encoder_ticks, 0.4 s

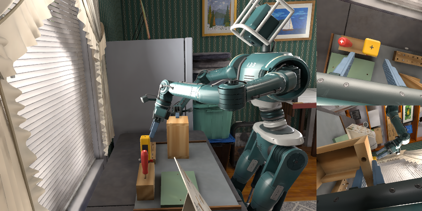R joints 71 56 -114 83 19 63 -47, 446 -167 956, 9 100 0, 0 0 100, 15. L joints 84 35 -87 88 67 -77 55, 586 158 1002, 37 0 -93, -1 -100 0, 68. Torso joints 447. Base. Camera 555 1122 1351, 0 -97 -23, -100 1 -4
2856,2687,747,2988,2263,2766,1511,15,3007,2441,1064,3055,2813,1169,2674,68,447,0,0,2048

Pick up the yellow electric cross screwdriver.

2854,2686,748,2986,2264,2766,1510,0,3006,2438,1063,3050,2813,1170,2673,68,446,0,0,2048
